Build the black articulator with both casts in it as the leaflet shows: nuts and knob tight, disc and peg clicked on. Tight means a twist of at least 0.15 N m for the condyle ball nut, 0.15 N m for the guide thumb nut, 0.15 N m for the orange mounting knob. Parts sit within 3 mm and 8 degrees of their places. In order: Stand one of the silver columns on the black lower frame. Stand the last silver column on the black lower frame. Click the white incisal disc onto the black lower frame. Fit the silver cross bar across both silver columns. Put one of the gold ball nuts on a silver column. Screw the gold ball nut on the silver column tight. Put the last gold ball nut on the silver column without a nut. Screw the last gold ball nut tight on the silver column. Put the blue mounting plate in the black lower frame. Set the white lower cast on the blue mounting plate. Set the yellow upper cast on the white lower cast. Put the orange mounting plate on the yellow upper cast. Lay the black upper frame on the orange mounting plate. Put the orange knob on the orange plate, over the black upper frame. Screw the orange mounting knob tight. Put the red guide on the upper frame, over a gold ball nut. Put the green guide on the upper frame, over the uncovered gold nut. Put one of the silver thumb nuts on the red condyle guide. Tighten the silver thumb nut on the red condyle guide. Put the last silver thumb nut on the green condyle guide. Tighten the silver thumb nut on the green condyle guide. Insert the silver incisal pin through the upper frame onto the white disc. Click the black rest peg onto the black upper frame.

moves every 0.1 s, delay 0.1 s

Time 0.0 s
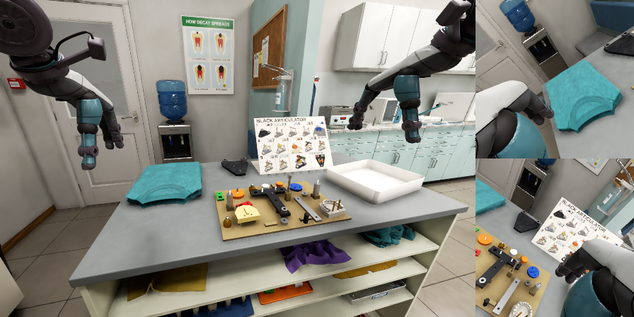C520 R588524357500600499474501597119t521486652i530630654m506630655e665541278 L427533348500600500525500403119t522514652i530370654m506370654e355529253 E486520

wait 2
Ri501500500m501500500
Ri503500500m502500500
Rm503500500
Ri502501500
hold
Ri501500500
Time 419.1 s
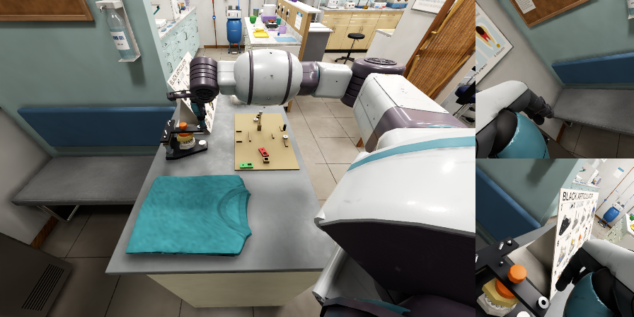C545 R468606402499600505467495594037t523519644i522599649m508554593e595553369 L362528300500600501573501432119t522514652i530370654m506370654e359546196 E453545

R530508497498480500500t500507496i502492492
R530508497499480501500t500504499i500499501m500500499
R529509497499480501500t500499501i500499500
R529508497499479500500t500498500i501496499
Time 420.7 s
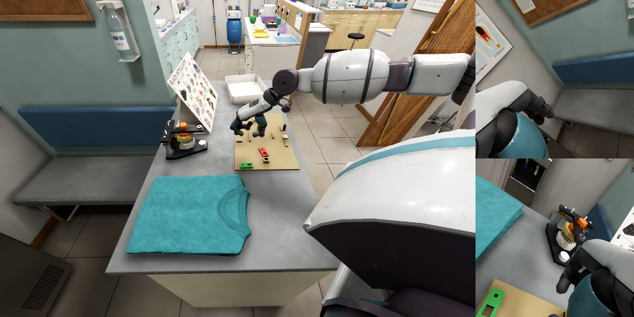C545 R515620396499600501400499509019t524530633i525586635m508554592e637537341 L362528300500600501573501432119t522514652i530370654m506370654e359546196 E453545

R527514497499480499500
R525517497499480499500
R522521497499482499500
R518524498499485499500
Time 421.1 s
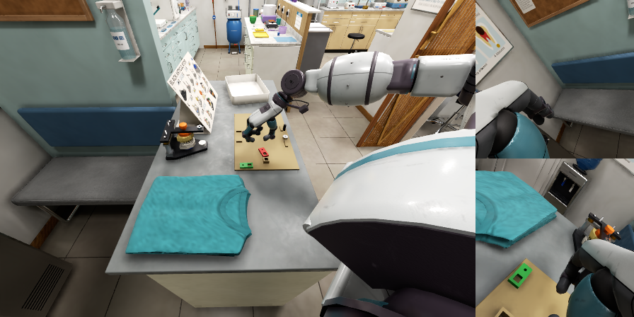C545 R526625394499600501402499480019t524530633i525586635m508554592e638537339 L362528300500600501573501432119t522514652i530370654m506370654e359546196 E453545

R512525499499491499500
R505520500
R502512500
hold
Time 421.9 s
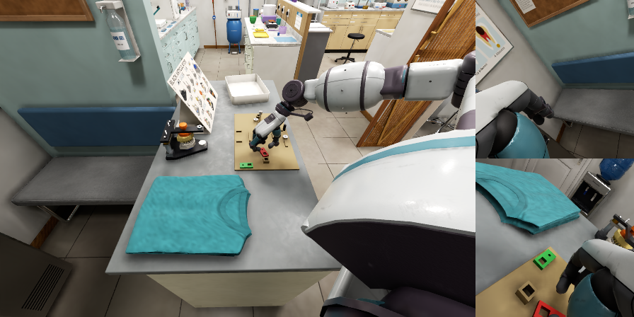C545 R532635394500600500406500467019t524530633i525586635m508554592e636538342 L362528300500600501573501432119t522514652i530370654m506370654e359546197 E453545

R501521499
R500515501
R500508500
hold
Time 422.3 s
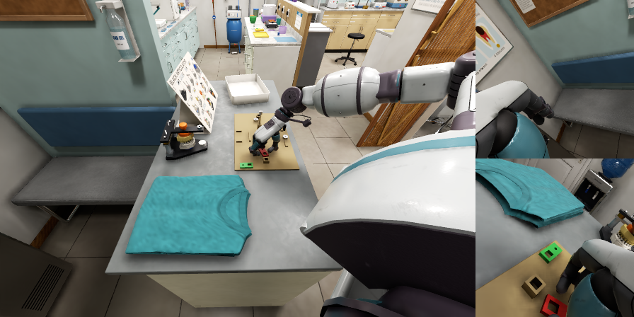C546 R532642393500600500406500467019t524530633i525586635m508554592e634540343 L362528300500600501573501432119t522514652i530370654m506370654e359546196 E453545

hold
hold
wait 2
R500501500
hold
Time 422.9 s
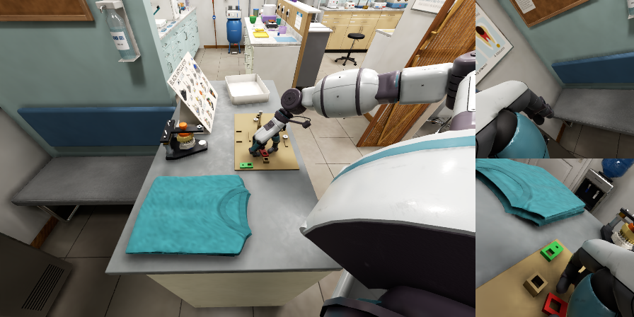C545 R532643393500600500406500467019t524530633i525586635m508554592e634540343 L362528300500600501573501432119t522514652i530370654m506370654e359546196 E453545

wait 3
R500501500
hold
hold
R501499501i500500501
R501498501t500501500i500499501
R500498500t500505500i501495500
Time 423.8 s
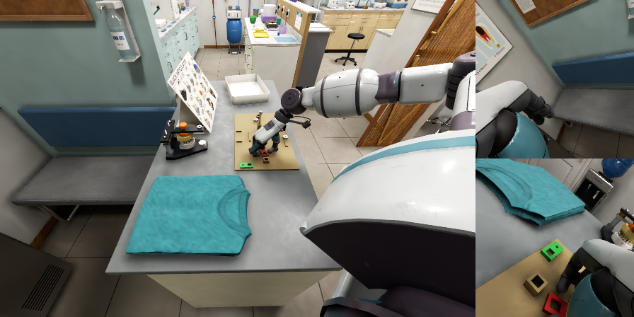C545 R532643393500600500406500467019t524531633i525586635m508554592e634540343 L362528300500600501573501432119t522514652i530370654m506370654e359546196 E453545

Ri501495500
Ri501495500
Ri500495500
Rt500501500i500495500
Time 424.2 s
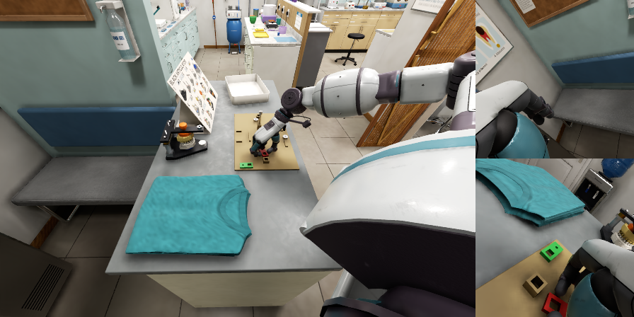C545 R532643393500600500406500467012t524535633i526580635m508554592e634540343 L362528300500600501573501432119t522514652i530370654m506370654e359546196 E453545

Rt499502500i500495500
Rt500498500i500499500
Rt500501499i500498498m500500499
Rt501502499i501497498m500500496
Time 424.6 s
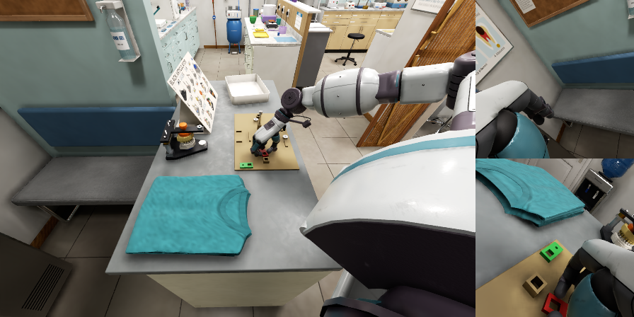C545 R532643393500600500406500467010t524535633i526577636m508554592e635540343 L362528300500600501573501432119t522514652i530370654m506370654e359546196 E453545

hold
Rt500504499i500497499m500500496
Ri500496499m500500496
Rm500500496
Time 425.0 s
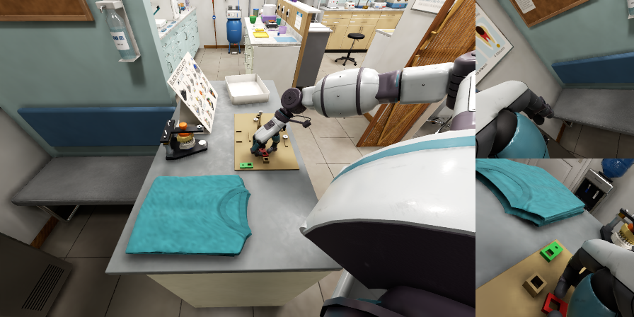C545 R532643393500600500406500467009t524536633i526577635m508554588e634540343 L362528300500600501573501432119t522514652i530370654m506370654e359546196 E453545

Rm500500496
hold
R500500500m501500496
R500498500
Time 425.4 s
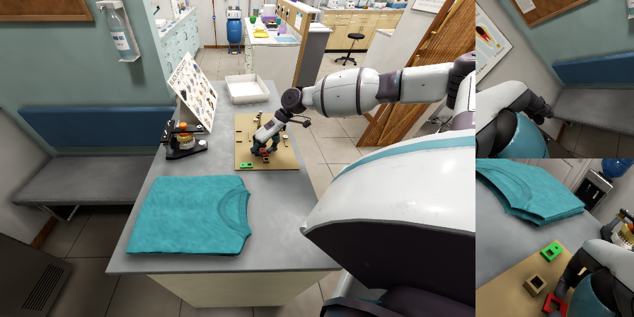C545 R532643393500600500406500467009t524536633i526576635m508554583e634540343 L362528300500600501573501432119t522514652i530370654m506370654e359546196 E453545

R500495500
R500491501m500501499e504501497
R498486500500501500500
R494481500
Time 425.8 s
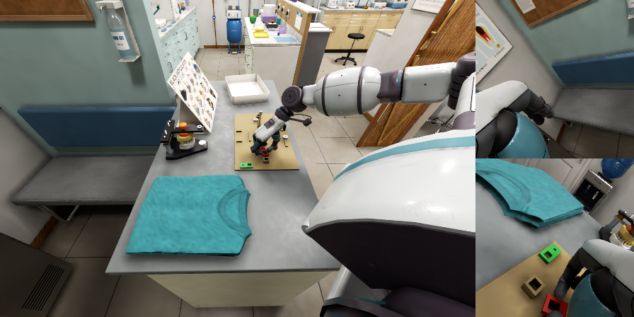C545 R532640394500600500406500467009t524536633i526576635m509555580e635540342 L362528300500600501573501432119t522514652i530370654m506370654e359546196 E453545

R485479499
R471477500500502500500
R459478500500503499500
R452479500499504500500
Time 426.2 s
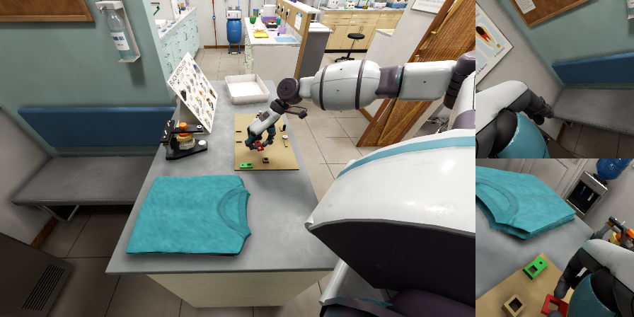C545 R524631393500600500405500469010t524536633i526576635m509555580e634540343 L362528300500600501573501432119t522514652i530370654m506370654e359547197 E453545

R448481499500503500500
R447482499500504500500
R446482499500504500500
R447482500500504501500
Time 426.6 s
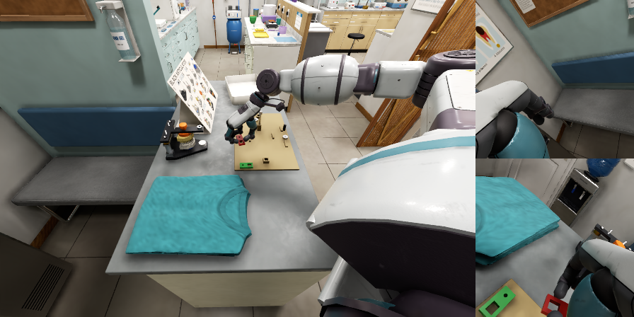C545 R503624393501600499403501474010t524536633i526576635m509555580e625544351 L362528300500600501573501432119t522514652i530370654m506370654e359546196 E453545

R447482500501503501500
R447482499501504501500e465506522
R446483499500504500500
R447482499500504500500
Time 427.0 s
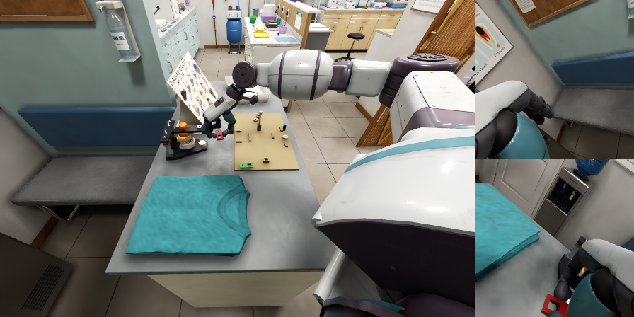C546 R482617393501600499402500479010t524536633i526576635m509555580e612549360 L362528300500600501573501432119t522514652i530370654m506370654e359546196 E453545

R447483499501503501500
R447482499501504501500
R447483500501504501500
R447483499500504500500
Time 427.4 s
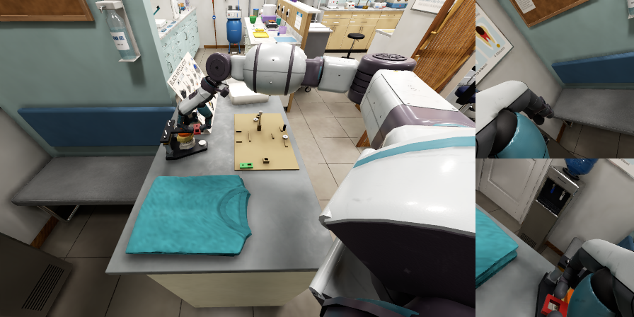C545 R460609392501600499401500485010t524536633i526576635m509555580e596551368 L362528300500600501573501432119t522514652i530370654m506370654e359546196 E453545

R447485499500503500500e455499514
R448488499501503501500e455497512
R454496499501503501500
R463507499
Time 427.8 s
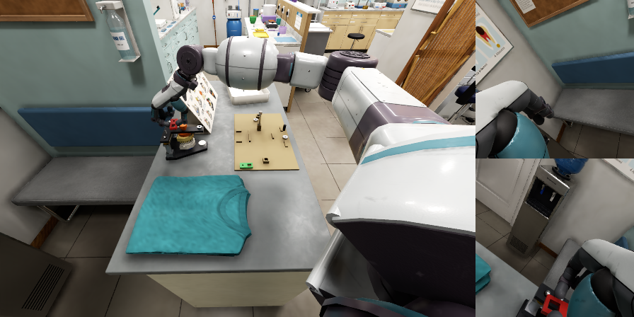C545 R439604392501600499401500489010t524536633i526576635m509555580e577551374 L362528300500600501573501432119t522514652i530370654m506370654e359547196 E453545

R475515500501502500500
R487518500
R496514500
R501507500500500501500
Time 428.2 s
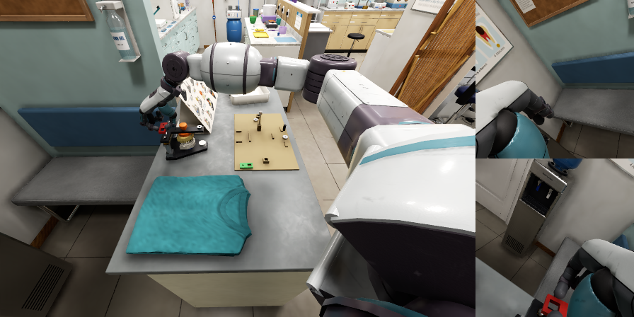C546 R430610392501600499400501491010t524536633i526576635m509555580e566554376 L362528300500600501573500432119t522514652i530370654m506370654e359547196 E453545

R501502500
hold
hold
hold
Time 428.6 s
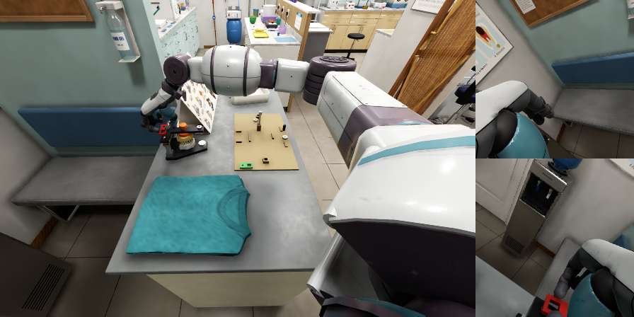C545 R429611392500600499400500491010t524536633i526576635m509555580e566555376 L362528300500600501573501432119t522514652i530370654m506370654e359547196 E453545

R500500500496500500500
R501501499492501499500
R501502499490501499500
R500502499490501499500
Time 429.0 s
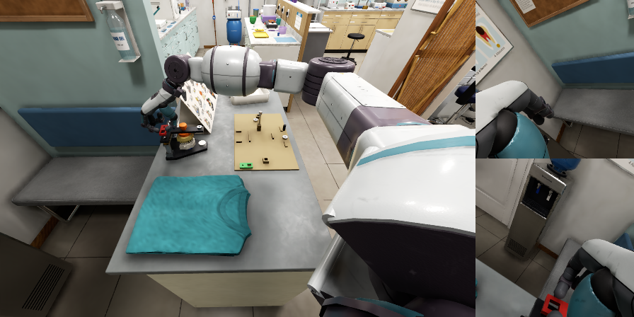C545 R430611391501600492400500492010t524536633i526576635m509555580e566555376 L362528300500600501573501432119t522514652i530370654m506370654e359547196 E453545

R499502499t501504498
R500503500497501500500
R500503500
R500503500
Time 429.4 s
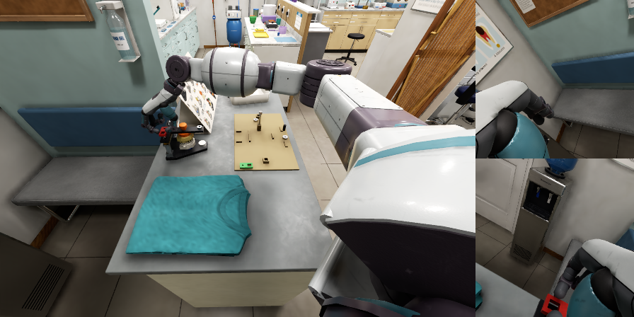C545 R430612391501599485400500493010t525536633i526576636m509555580e565557376 L362528300500600501573501432119t522514652i530370654m506370654e359547196 E453545

R500504500
R500505500
R500506500
R500506500
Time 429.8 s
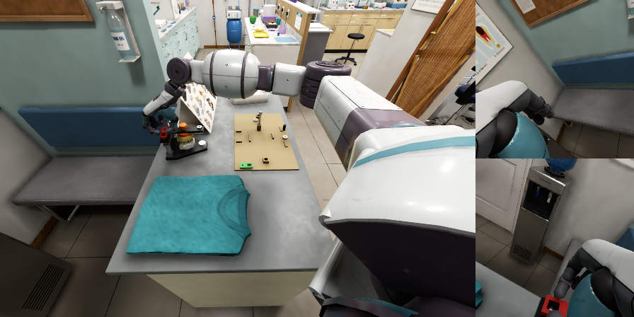C545 R430614391501599485400500493010t525536633i526576636m509555580e565557376 L362528300500600501573501432119t522514652i530370654m506370654e359547196 E453545

R500506500e499498501
R500505500
R500504500
R500504500
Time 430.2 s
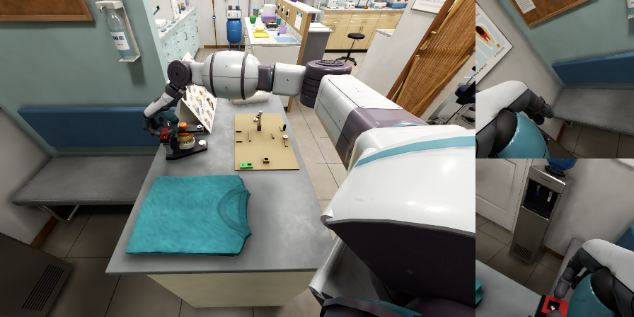C545 R430615391501599485400500493009t525536633i526576636m509555580e565557376 L362528300500600501573501432119t522514652i530370654m506370654e359546196 E453545

hold
R500500500
hold
R500500500
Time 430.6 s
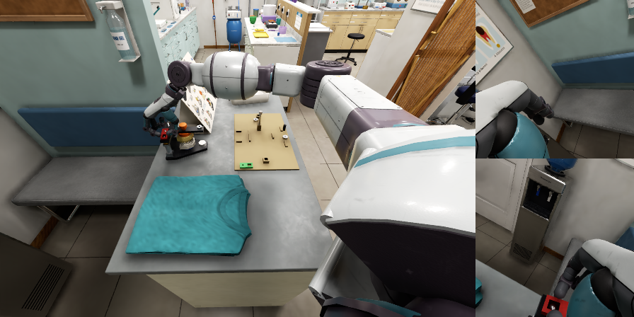C545 R430615391501599485400500493010t525536633i526577636m509555580e564557376 L362528300500600501573501432119t522514652i530370654m506370654e359546196 E453545

L500499500
hold
hold
Rt500503499i500497499
Rt500501500i500499500
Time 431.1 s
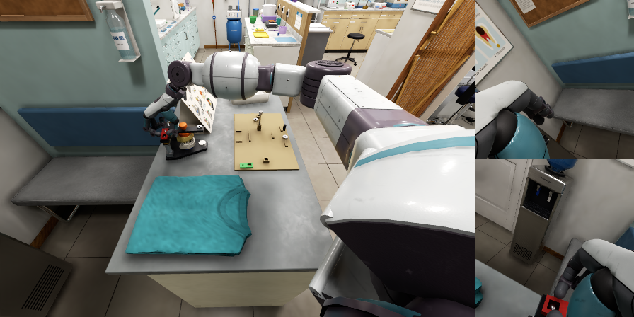C545 R430615391501599485400500493010t525536633i526577636m509555580e565557376 L362528300500600501573501432119t522514652i530370654m506370654e359546196 E453545

Rt500499500i500501500
hold
Rt500499500
Rt500497500i499504500m500499503
Rt500494501i499508500m500500507
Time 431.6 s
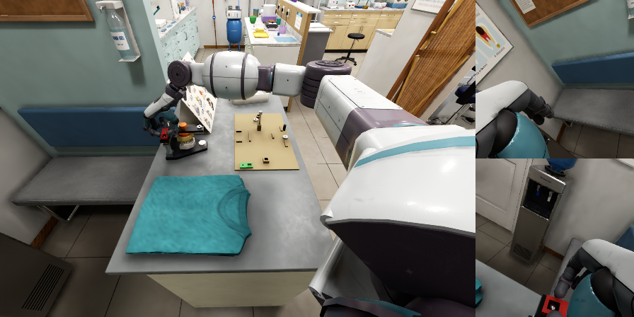C545 R430615391501599485400500493011t525535633i526577636m509555580e565557376 L362528300500600501573501432119t522514652i530370654m506370654e359546196 E453545

Ri499508499m500499509
Rt499498500m499500508
Ri500502500m499500506
hold
